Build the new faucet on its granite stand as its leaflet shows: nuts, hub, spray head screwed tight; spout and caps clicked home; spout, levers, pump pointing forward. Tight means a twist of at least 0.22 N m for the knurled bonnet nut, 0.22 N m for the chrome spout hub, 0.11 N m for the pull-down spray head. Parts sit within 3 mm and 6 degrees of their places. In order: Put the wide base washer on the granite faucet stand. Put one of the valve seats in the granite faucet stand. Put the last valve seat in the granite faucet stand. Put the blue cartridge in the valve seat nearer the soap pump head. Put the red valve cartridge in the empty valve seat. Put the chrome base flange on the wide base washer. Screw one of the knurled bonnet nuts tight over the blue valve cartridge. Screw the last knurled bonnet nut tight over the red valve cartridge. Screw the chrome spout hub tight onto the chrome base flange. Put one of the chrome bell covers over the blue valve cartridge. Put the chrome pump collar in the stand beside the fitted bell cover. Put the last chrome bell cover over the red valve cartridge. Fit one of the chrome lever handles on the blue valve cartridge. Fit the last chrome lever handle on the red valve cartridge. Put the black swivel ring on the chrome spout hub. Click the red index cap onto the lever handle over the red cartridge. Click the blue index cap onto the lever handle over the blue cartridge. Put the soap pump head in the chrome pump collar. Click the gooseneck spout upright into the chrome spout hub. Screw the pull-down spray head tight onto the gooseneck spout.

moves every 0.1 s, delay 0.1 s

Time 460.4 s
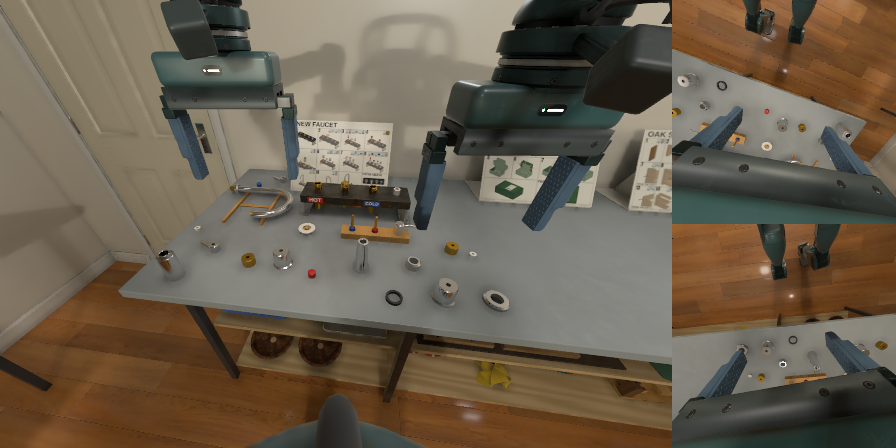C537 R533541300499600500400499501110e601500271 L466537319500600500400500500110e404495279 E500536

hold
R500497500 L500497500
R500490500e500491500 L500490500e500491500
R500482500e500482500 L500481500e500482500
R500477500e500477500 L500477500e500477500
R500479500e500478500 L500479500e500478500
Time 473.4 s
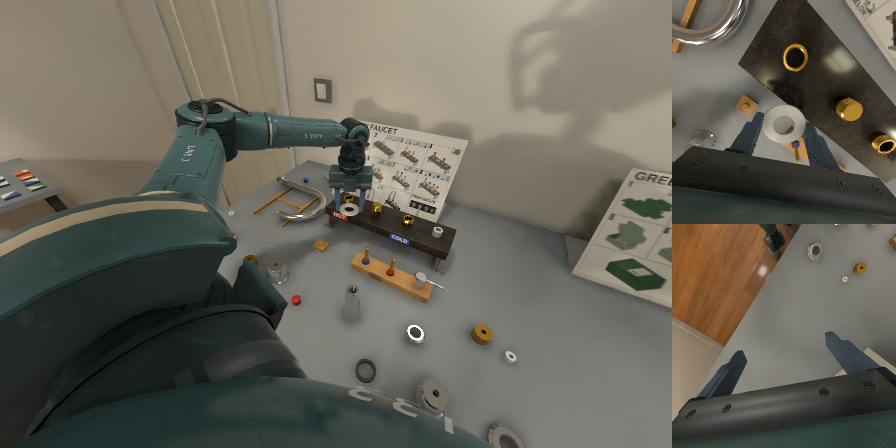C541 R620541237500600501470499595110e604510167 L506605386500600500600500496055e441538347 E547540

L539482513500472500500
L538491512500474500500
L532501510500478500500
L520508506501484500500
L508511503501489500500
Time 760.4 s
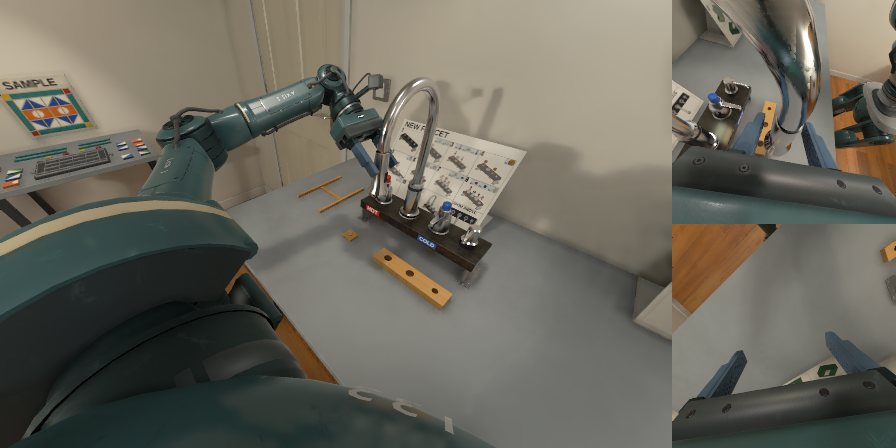C541 R620542237500600501470499595110e604510167 L521562360550561439422500437052e434543345 E547540

L498500498501514501500
hold
L500501500500500500492
hold
L500500501500500500492
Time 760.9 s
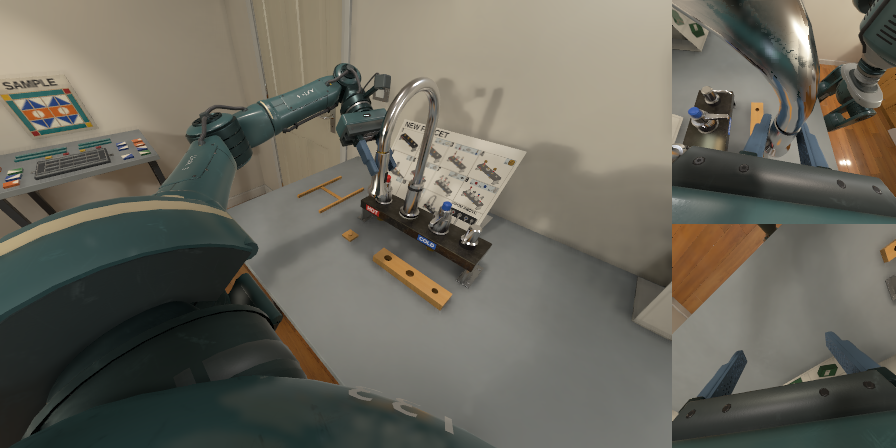C541 R620542237500600501470499595110e604510167 L520562359538561431412500452036e445543348 E547540

hold
L500500500500500500492
hold
hold
L500500500500498500500
L500500500500491500500
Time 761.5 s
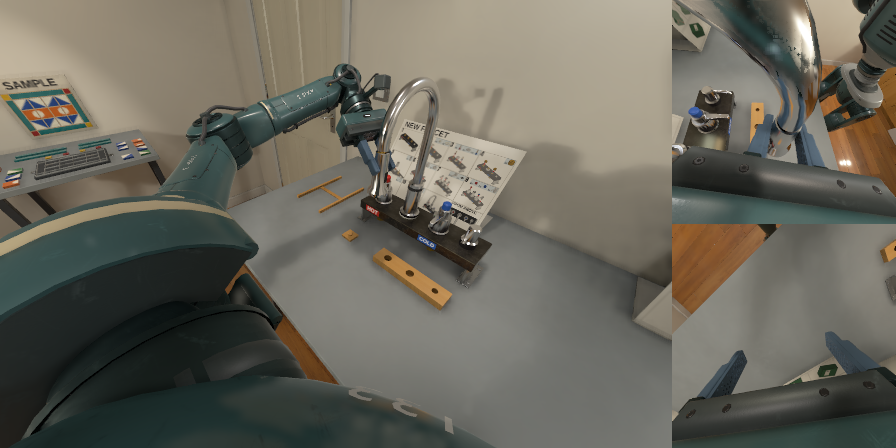C541 R620542237500600501470499595110e604510167 L520562359538562431412500452031e445543348 E547540

L501500501500481500500
L502500502500471501500
L503500503500465500500
L502500504500462500500
L502500504500462500500
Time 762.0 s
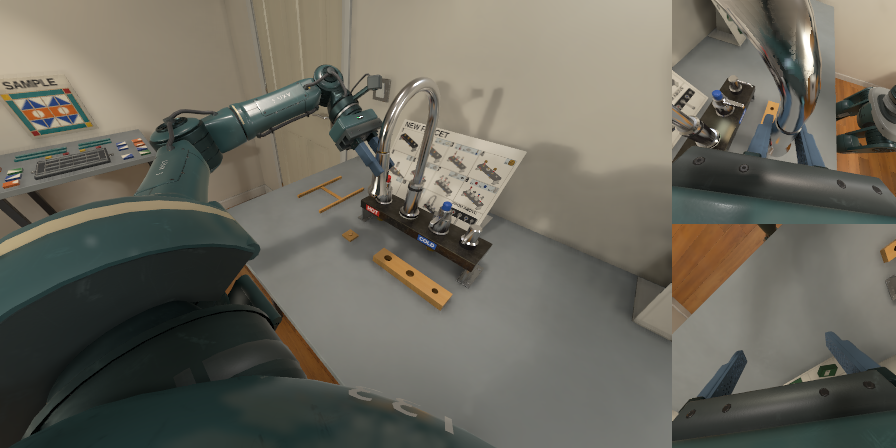C541 R620542237500600501470499595110e605510167 L521562360561562450437500422031e430543343 E547540

L501500505500461500500
L501501505500461500500
L500501505500461500500
L499501505500463500500
L499501505500464500500
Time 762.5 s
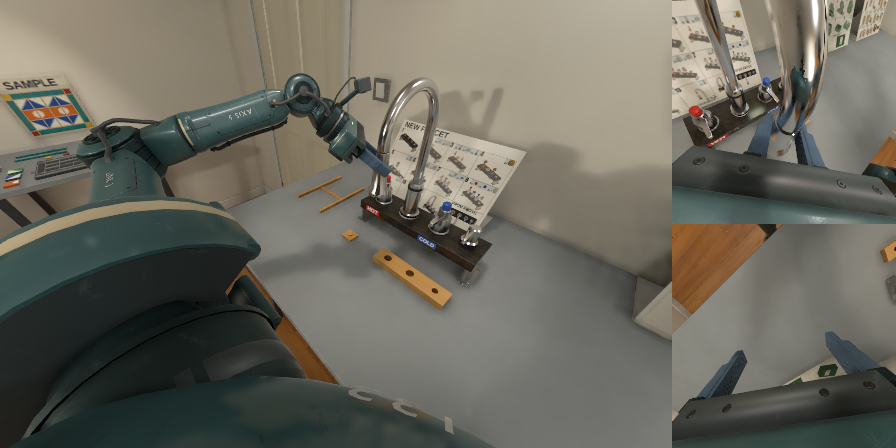C541 R620542237500600501470499595110e605510167 L522562363578562501502500400031e412544333 E547540

L499501504500465500500
L498501504500464500500
L498501504500462500500
Re500500500 L497501504500461500500e533496523
L496501504500462500500e542493525
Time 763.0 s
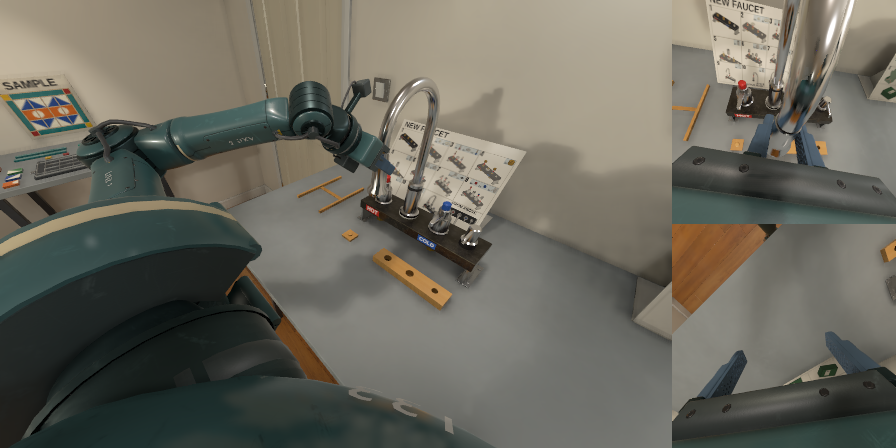C541 R620542237500600501470499595110e604510167 L521562364561562549563500422031e414543335 E547540

L496501504500461500500
L496501503500464500500
L496501502500471500500
L497500502500479500500
hold
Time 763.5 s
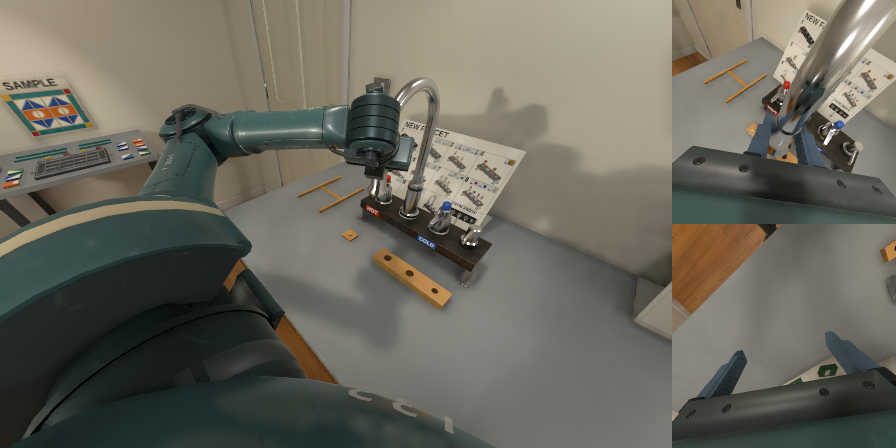C541 R620542237500600501470499595110e604510167 L519562365520561576597500475031e438540347 E547540

hold
L499500501500499500500
hold
hold
L499500501500501500522
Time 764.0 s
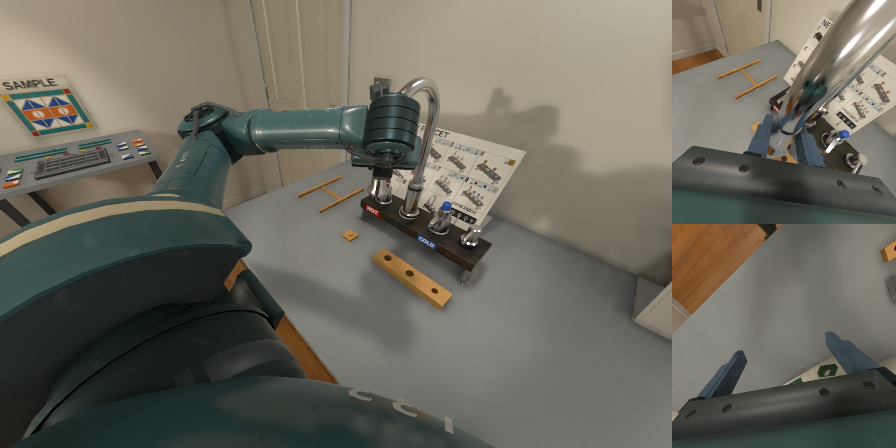C541 R620542237500600501470499595110e604510167 L519562366512561578599500485031e443540348 E547540

hold
hold
L501501500
hold
hold
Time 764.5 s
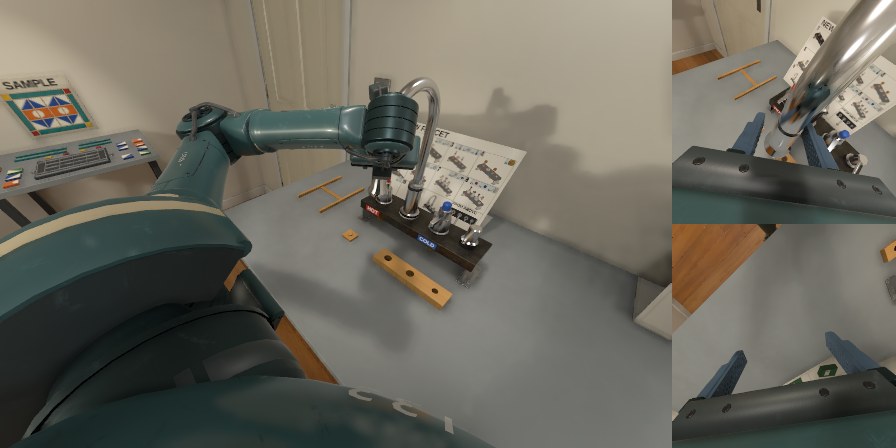C541 R620542237500600501470499595110e604510167 L519562366513561578599500484053e442540348 E547540

L500500500500502500500
L501500500500511500500
L502500499499522500500
L503500498499533501500
L504500498500541501500
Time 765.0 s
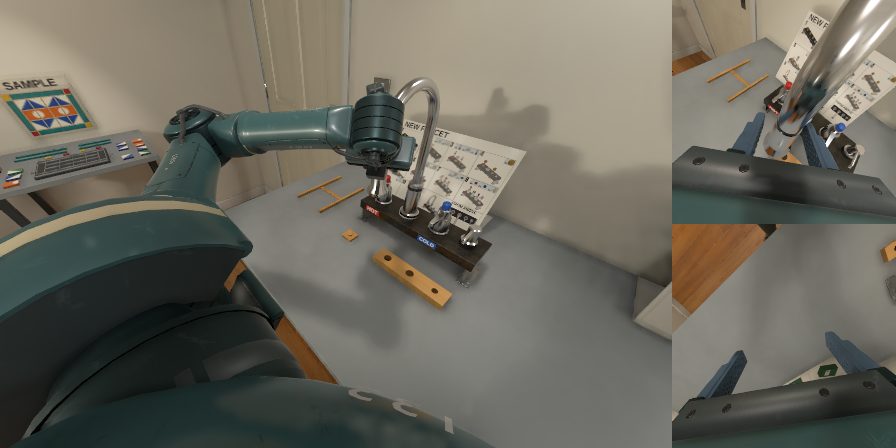C541 R620542237500600501470499595110e604510167 L519562366524562575595500469053e435541346 E547540

L504501496500544500500
L504500496500544499500
L503499496500541499500
L502499497500538499500
L502499496500536499500
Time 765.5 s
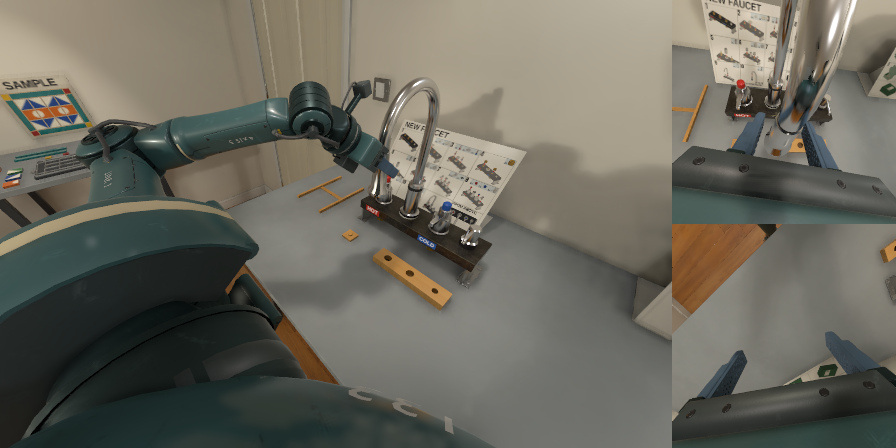C541 R620542237500600501470499595110e605510167 L521562364568563538549500413053e412543333 E547540

L501499496500537499500
L501500495500539500500
L501500495500542500500
Re500500500 L500500494500545500500e533498522
L499499494500546499500
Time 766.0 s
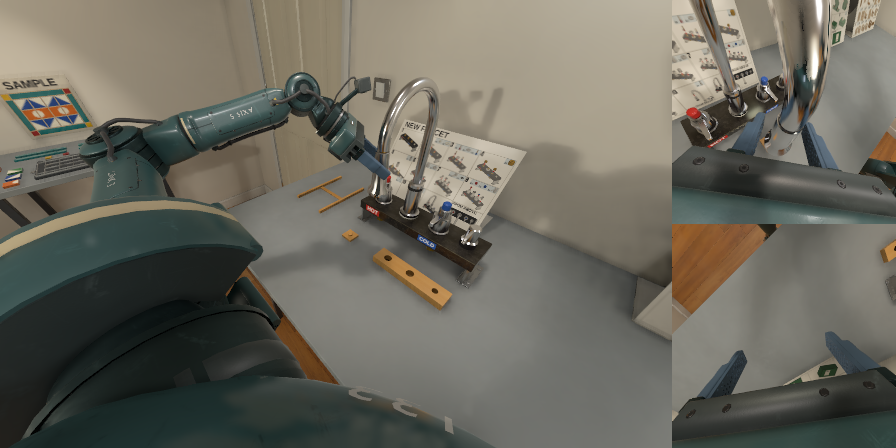C541 R620542237500600501470499595110e604510167 L522562362577563487483500401053e415544335 E547540

L498498494500546499500
L497500495500545500500
L497501496500537500500
L497501497500528500492
L498501498501516500500
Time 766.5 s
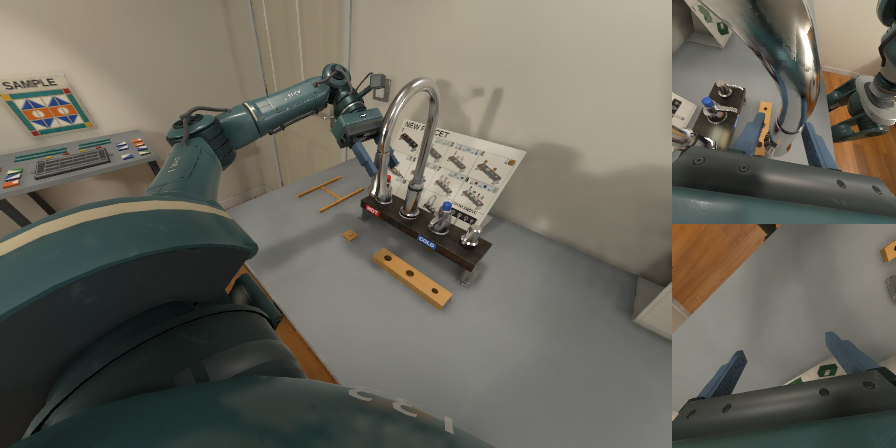C541 R620542237500600501470499595110e604510166 L520562360546561436419500442053e440543347 E547540

hold
L500500500500501501492
hold
L500500500500500500492
hold
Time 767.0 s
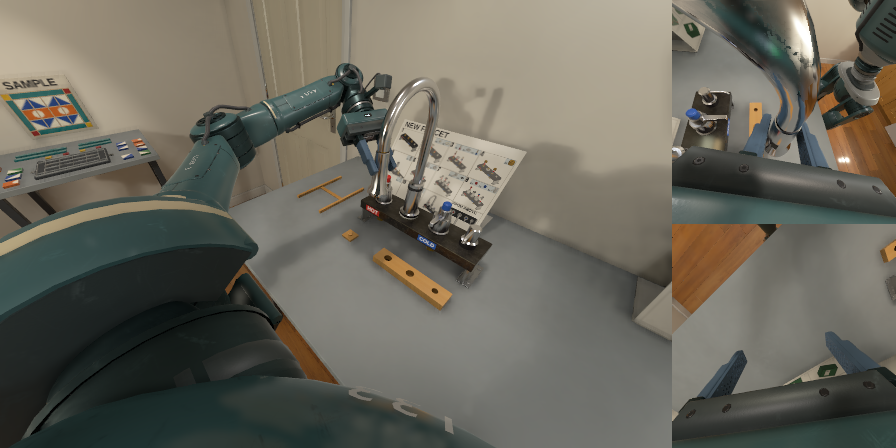C541 R620542237500600501470499595110e604510167 L520562359535562430411499454037e446543349 E547540

L499500500500500500492
hold
hold
L500500500500499500500
L500500501500492500500
L501500501500484500500
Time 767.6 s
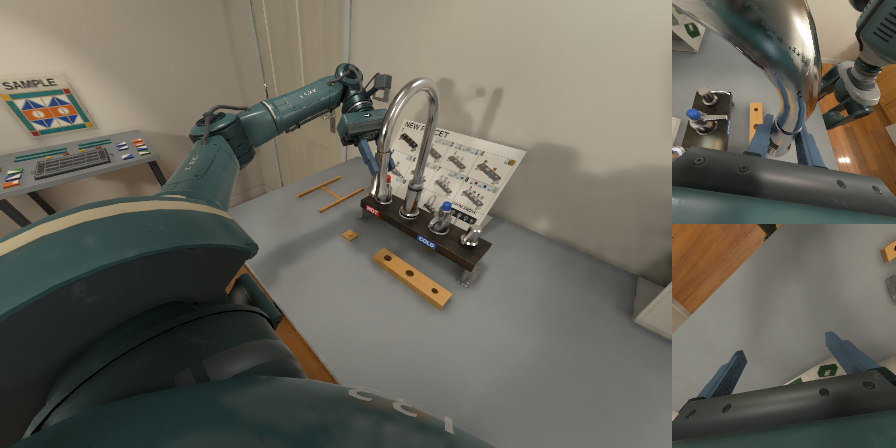C541 R620542237500600501470499595110e604510167 L520562359536562430411499454031e446543348 E547540

L502500502500474500500
L502500503500467500500
L502500504500462500500
L502500504500462500500
L502501505500461500500
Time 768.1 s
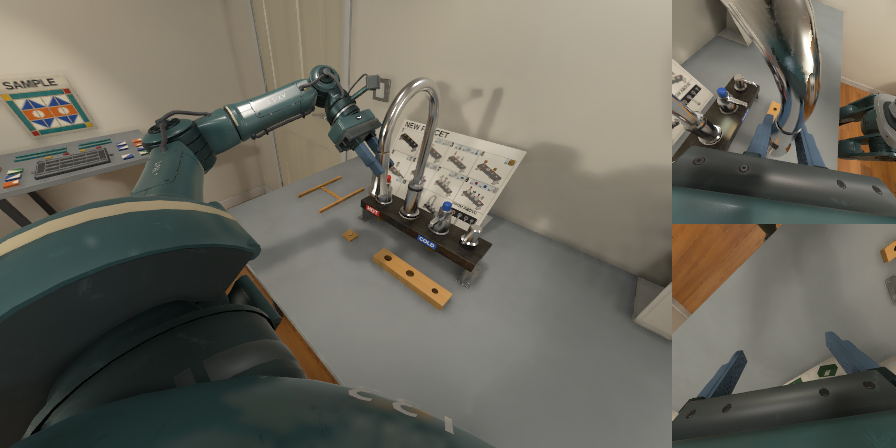C541 R620542237500600501470499595110e604510167 L521562360564562455443499418031e427544342 E547540

L501501505500462500500
L500501506500461500500
L500501505501462500500
L499501505501463500500
L499501505500464500500
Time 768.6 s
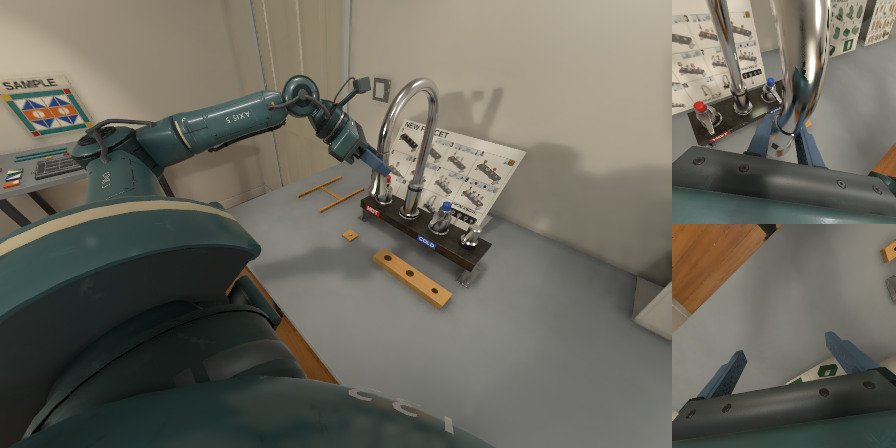C541 R620542237500600501470499595110e604510167 L522562363578562507509500400031e411543333 E547540

L498502505500464500500
L498502504500463500500
L497502504500462500500e527498519
Re499499499 L496501504500462500500e538494525
L496501504500461500500
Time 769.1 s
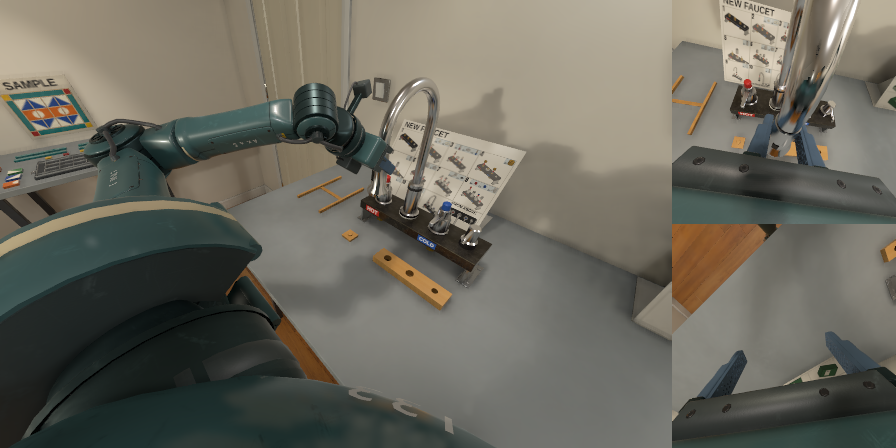C541 R620542237500600501470499595110e604510167 L521562365557562554568500427031e416543336 E547540

L496501503500462501500
L496501503500469501500
L497501502500477500500
L498501501500487500500
hold
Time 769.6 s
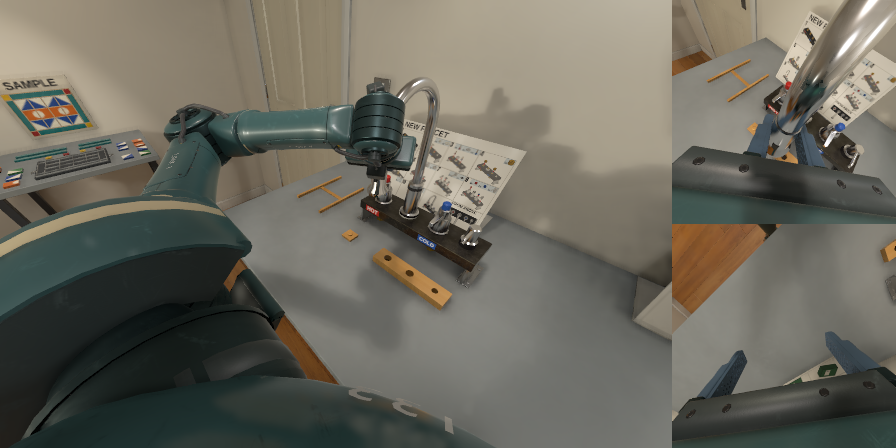C541 R620542237500600501470499595110e604510167 L519562366518562577597500478031e439540347 E547540

L499501501
hold
L499501501500500500522
hold
hold
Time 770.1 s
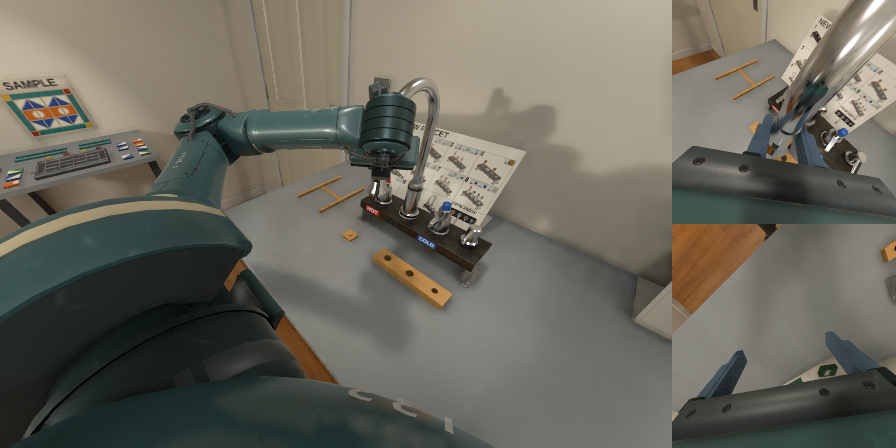C541 R620542237500600501470499595110e604510167 L519562366514561578598500482036e441540347 E547540

L500500500
hold
hold
hold
L501500500500508500500
L503500499500518501500
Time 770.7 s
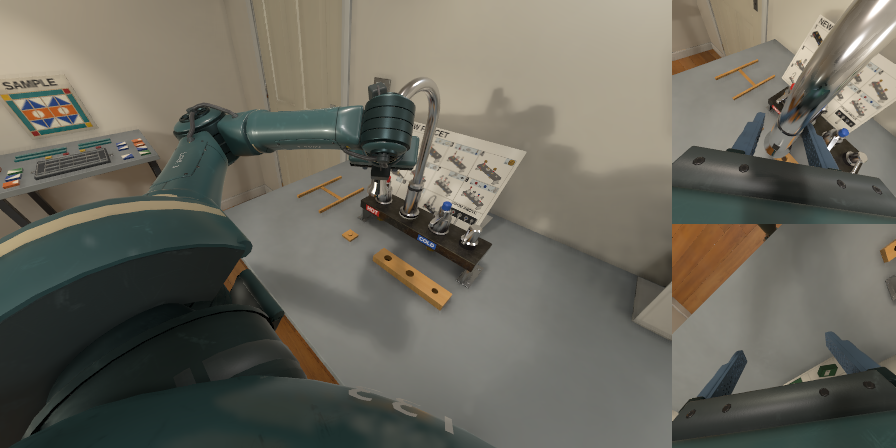C541 R620542237500600501470499595110e604510167 L519562366514562578598500482053e441540347 E547540

L503500499499530501500
L504501498499540500500
L503501497500544500500
L503500496500544499500
L503499496500541499500
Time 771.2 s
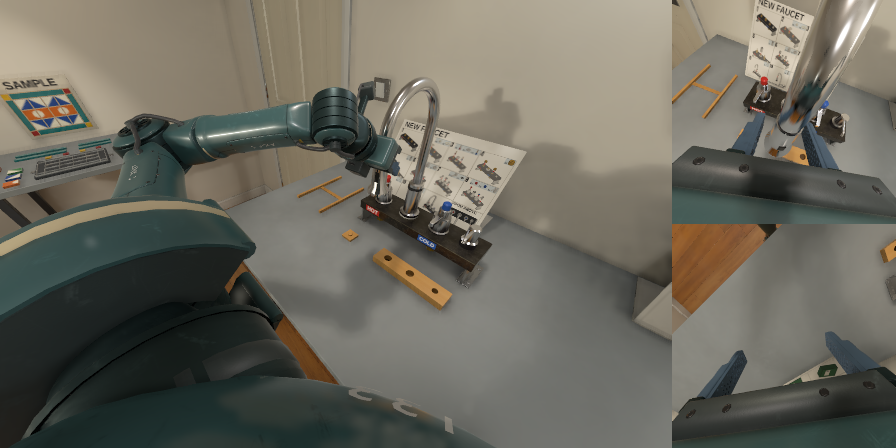C541 R620542237500600501470499595110e604510167 L521562365552563558574501433053e419543338 E547540

L503499496500538499500
L502499496500537499500
L501499497500536500500
L500500496500539500500
L501500494500542500500
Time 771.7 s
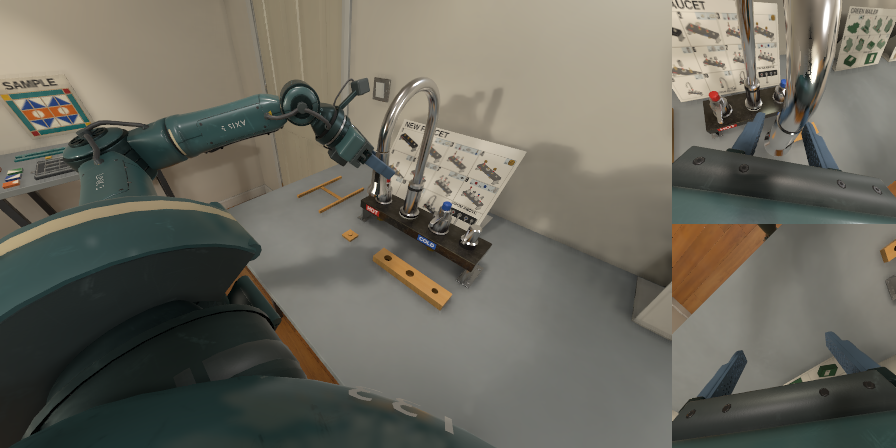C541 R620542237500600501470499595110e604510167 L522562363577563511515500401053e410543332 E547540

L500500494500543499500e530499520
Re499498499 L499499494500545499500e539497524
L498499494500546499500e549498526
L497499495500546500500e557497524
L497501496500541500500
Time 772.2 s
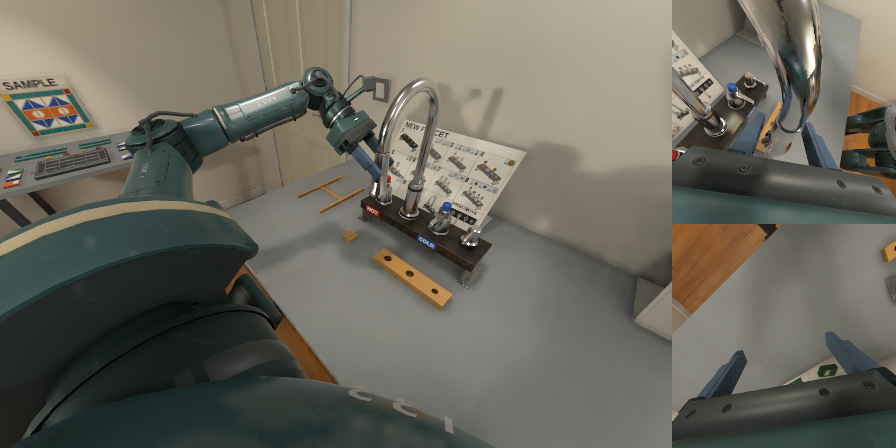C541 R620542237500600501470499595110e604509166 L521562361563562453441500419053e427543343 E547540

L498500497501531500492
L498501498501519500500
L499500499500508501500
L499501500500502501500
hold
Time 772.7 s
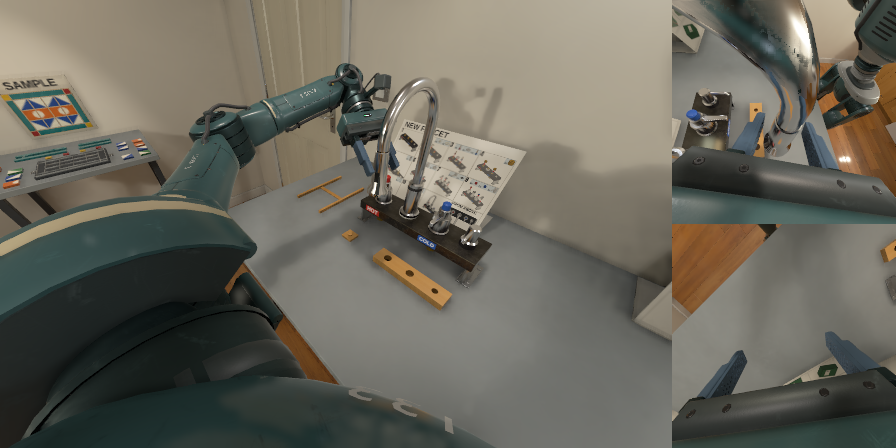C541 R620542237500600501470499595110e604509166 L520562359535562429410500456052e446542349 E547540

L500500500500500500492
hold
L500500500500500500492
hold
L500500500500500500492
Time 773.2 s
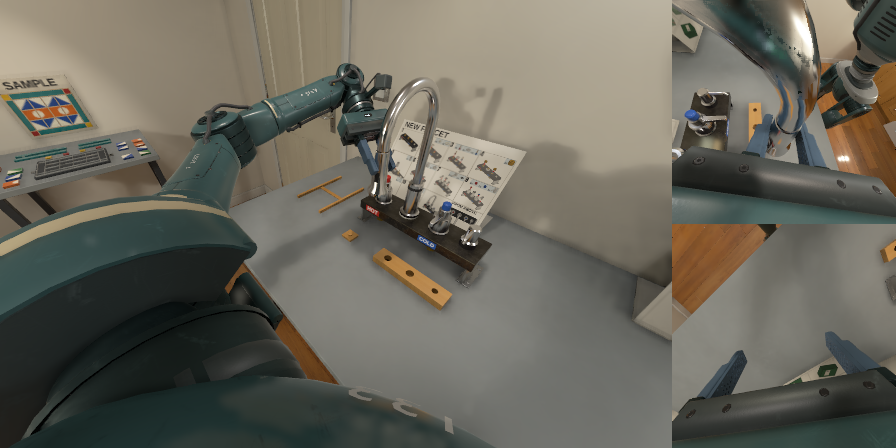C541 R620542237500600501470499595110e604509166 L520562359534562429410499456031e447542349 E547540

hold
hold
hold
L500500500500495500500
L501501501500487500500
L502501501500477500500
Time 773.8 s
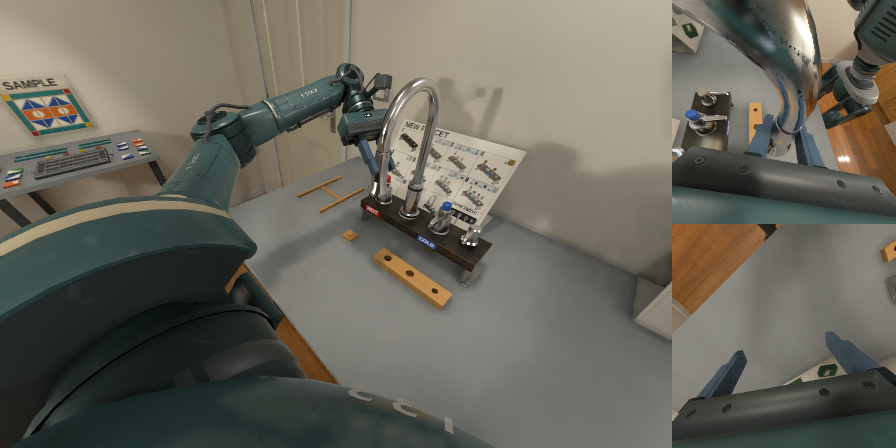C541 R620542237500600501470499595110e604509166 L520562359536562430411499454030e446542348 E547540

L502501502500469500500
L503501503500464500500
L503501504500461500500
L502501505500461500500
L501501505500461500500
